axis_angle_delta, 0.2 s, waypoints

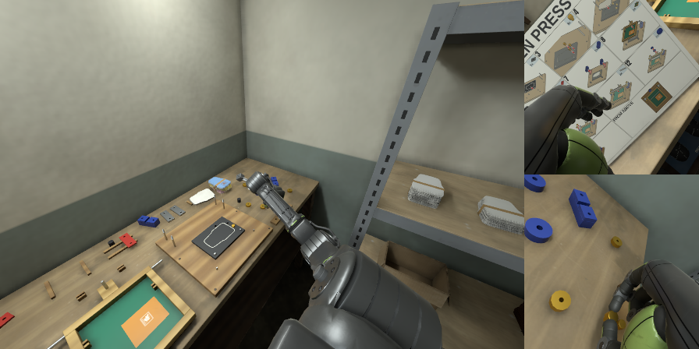R 424 -633 856, 0 -7 -100, 0 -100 7, 2, tips 18 34 106, 19 58 108, 6 44 63, -10 41 57, -22 42 51. L 331 357 969, -1 -1 -100, -91 42 0, 96, tips 15 12 123, 21 -106 124, 4 -106 125, -13 -107 122, -28 -104 102. Base. Head -54 31. Camera 73 -73 1418, 50 -69 -52, -81 -58 0

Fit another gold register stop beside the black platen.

right position: 3.1 5.2 0.4; rotation: 0.03 -0.04 1.00 9.0; gripper: 0.0; thumb: 0.1 0.4 -0.3; index: 0.1 -0.6 -0.3; middle: 0.0 0.0 0.0; ring: -0.1 0.1 -0.1; little: 0.1 -0.1 0.0
left position: 0.0 0.0 0.0; rotation: 0.96 -0.28 -0.01 0.2
base: 0.0 0.0 0.0
